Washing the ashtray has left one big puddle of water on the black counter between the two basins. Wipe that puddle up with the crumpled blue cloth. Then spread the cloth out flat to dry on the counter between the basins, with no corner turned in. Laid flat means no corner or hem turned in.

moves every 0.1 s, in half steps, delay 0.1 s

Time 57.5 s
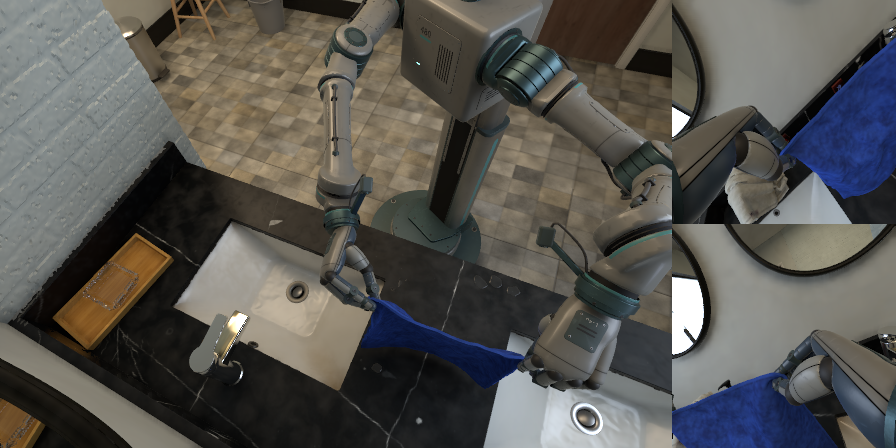C559 R505640296563533430431483430000t516541623i522553621m504547623r487548619l473550606e496624432 L558640271490598486556517581000t515460623i520448620m504453623r488453620l472450606e631638352

hold
hold
hold
hold
hold
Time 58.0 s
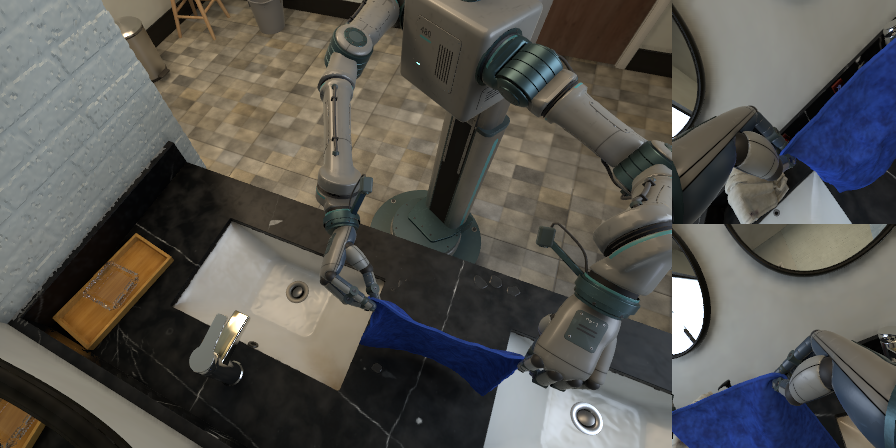C559 R505640296563533430431483430000t516541623i522553621m504547623r487548619l473550606e496624432 L558640271490598486556517581000t515460623i520448620m504453623r488453620l472450606e631638352

hold
hold
hold
hold
hold
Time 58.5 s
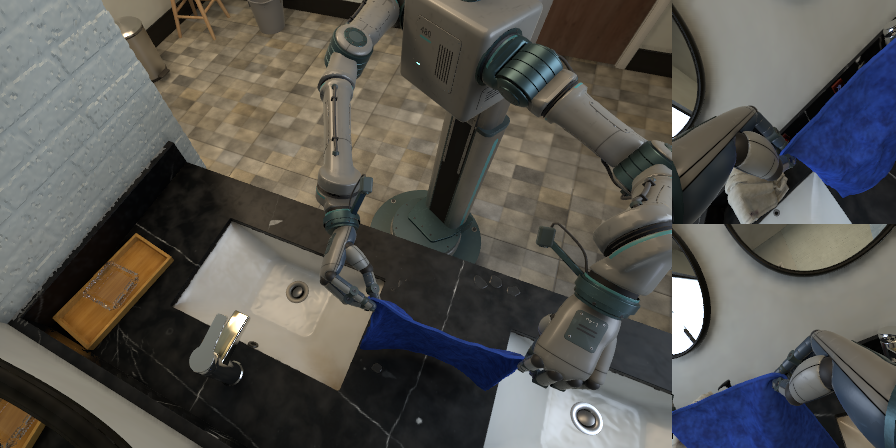C559 R505640296563533430431483430000t516541623i522553621m504547623r487548619l473550606e496624432 L558640271490598486556517581000t515460623i520448620m504453623r488453620l472450606e631638352

hold
hold
hold
hold
hold
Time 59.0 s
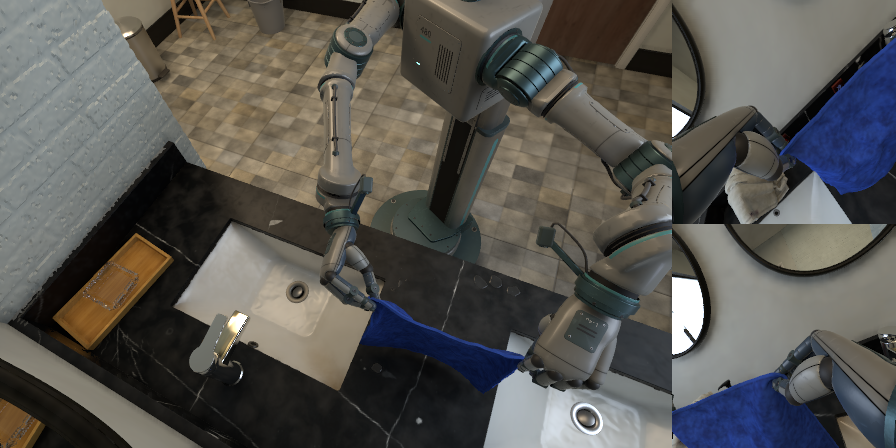C559 R505640296563533430431483430000t516541623i522553621m504547623r487548619l473550606e496624432 L558640271490598486556517581000t515460623i520448620m504453623r488453620l472450606e631638352

hold
hold
hold
hold
hold
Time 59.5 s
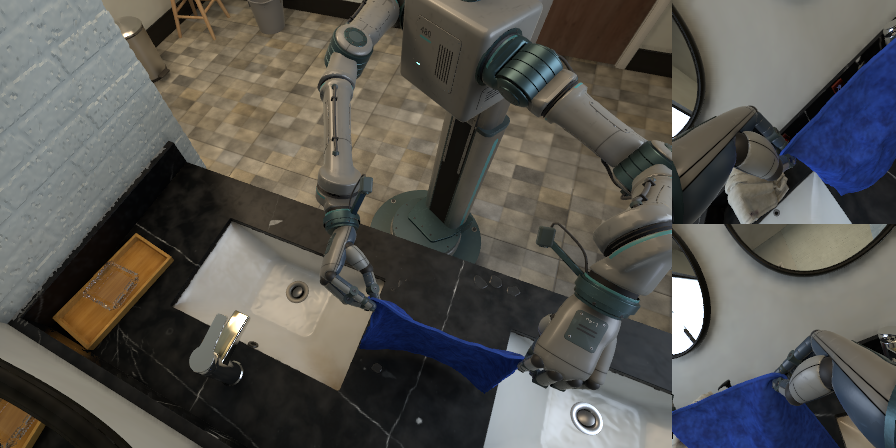C559 R505640296563533430431483430000t516541623i522553621m504547623r487548619l473550606e496624432 L558640271490598486556517581000t515460623i520448620m504453623r488453620l472450606e631638352

hold
hold
hold
hold
hold
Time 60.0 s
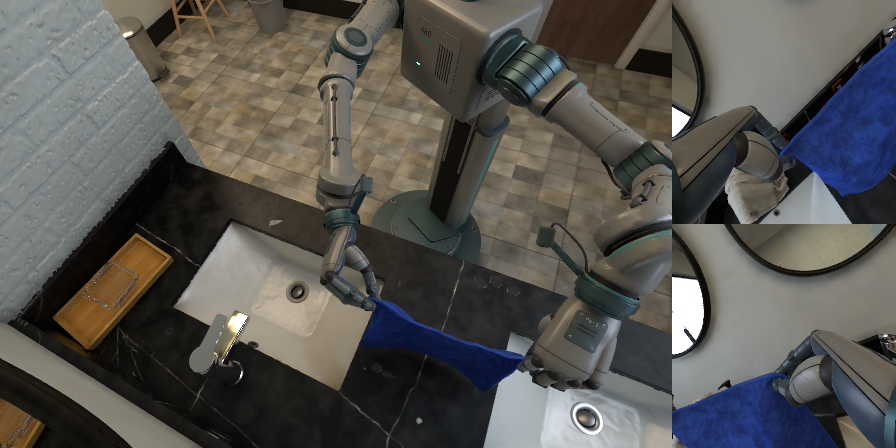C559 R505640296563533430431483430000t516541623i522553621m504547623r487548619l473550606e496624432 L558640271490598486556517581000t515460623i520448620m504453623r488453620l472450606e631638352

hold
hold
hold
hold
hold
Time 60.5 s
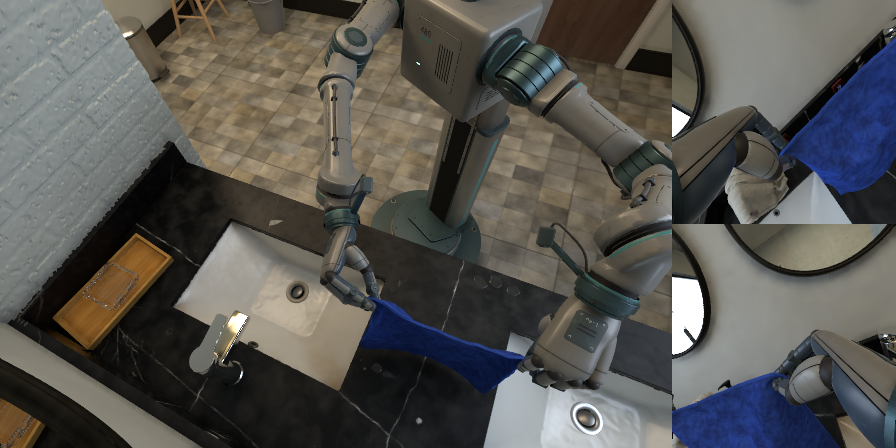C559 R505640296563533430431483430000t516541623i522553621m504547623r487548619l473550606e496624432 L558640271490598486556517581000t515460623i520448620m504453623r488453620l472450606e631638352

hold
hold
hold
hold
hold
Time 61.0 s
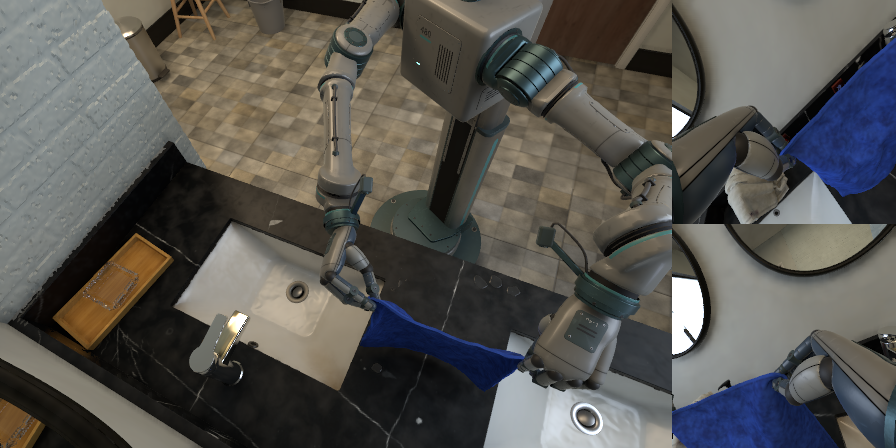C559 R505640296563533430431483430000t516541623i522553621m504547623r487548619l473550606e496624432 L558640271490598486556517581000t515460623i520448620m504453623r488453620l472450606e631638352

hold
R501526506501500502500 L504526505502502499500
R502552514502498505500 L509554511
R508562523505494506500 L513564520503502501500
R512558532507492510500 L516560530505504502500
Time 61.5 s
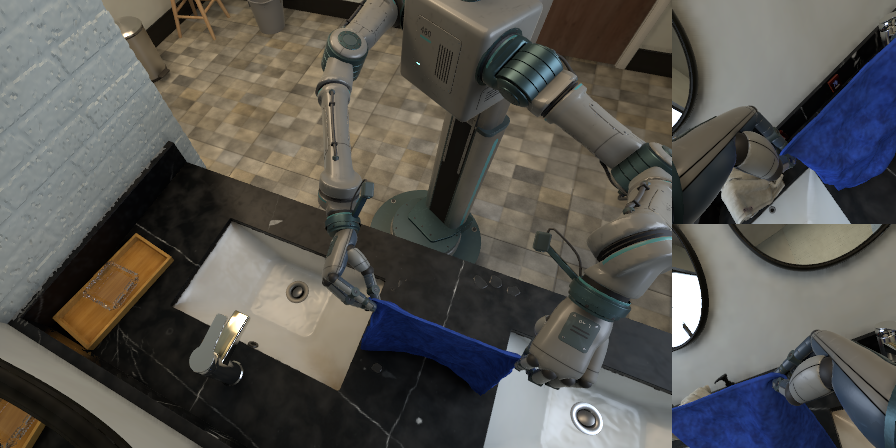C559 R506650299564537432433482428000t516541623i522553621m504547623r487548619l473550606e492628434 L560649274490599487557516581000t515460623i520448620m504453623r488453620l472450606e633644355

R518552540508490514500 L520554539508508503500
R521554547510488517500 L522556549510508502500
R523554551511486519500 L524556553510508502500
R526556554511484519500 L526558554510508502500e517554547
R525552552511484519500 L525556552510508502500e513552549
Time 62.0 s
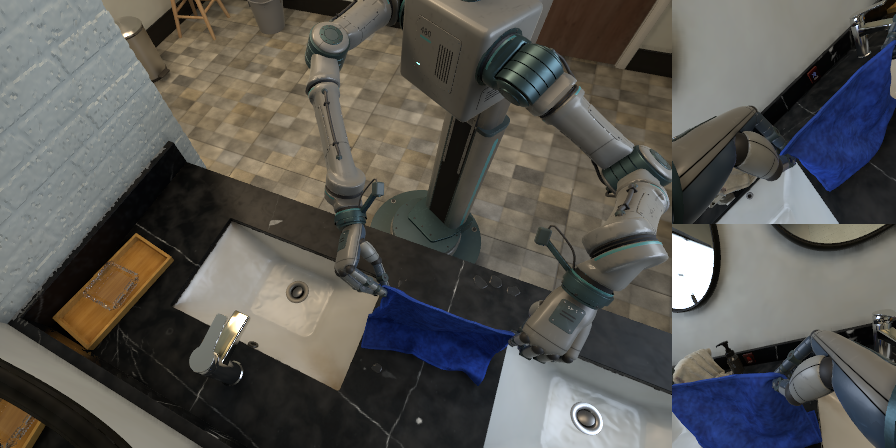C559 R512665312563552443445479419000t516541623i522553621m504547623r487548619l473550606e482626442 L566665287487599495562512578000t515460623i520448620m504453623r488453620l472450606e639658367

R525554552512486521500 L524556553510510502500e514544551
R526554554512486521500 L526558554512510501500e513538553
R529554555513484520500 L526558554512510501500
R526554554513484520500 L524558555510510502500
R526554554512484521500 L525558557510508502500e527508560
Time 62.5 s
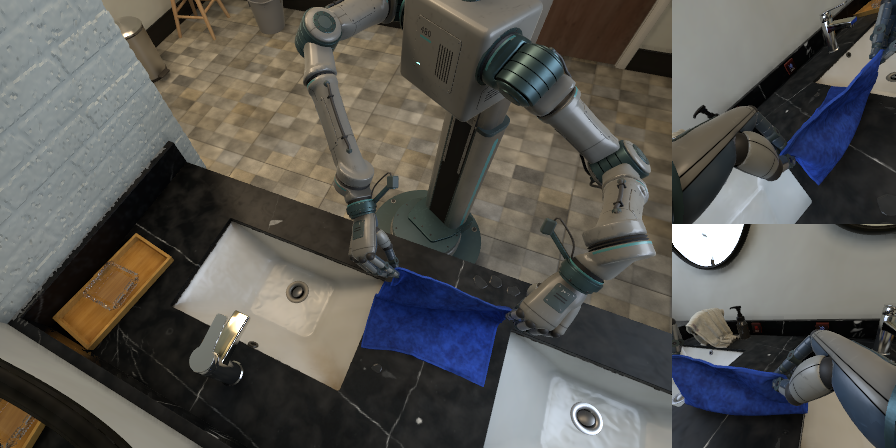C559 R519681327558570458461479410000t516541623i522553621m504547623r487548619l473550606e479619445 L573681303485599506569506573000t515460623i520448620m504453623r488453620l472450606e643669382

R528552553512484521500 L526554554510508502500e537484558
R528552553513484520500 L526554554512510503500e535476554
R528552553513484520500 L526554554512510503500e536470556
R527550551512486521500 L526552554510508502500e532466552
R523542547509488516500 L523544547507506501500e524470544
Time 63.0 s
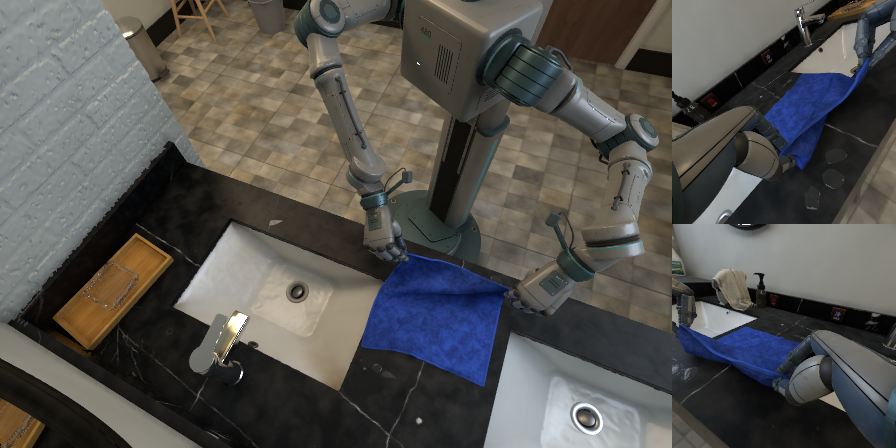C559 R526696343547584475478483404000t516541623i522553621m504547623r487548619l473550606e482612445 L580696318484597516574501567000t515459623i520448620m504453623r488453620l472450606e652663398

R520534539508490512500 L518536540505506502500e525456531
R513522529506494508500 L512524527505504502500e523452518
R509512516 L509512516e513468510
R505506506501498502500 Le506486504
L501502502
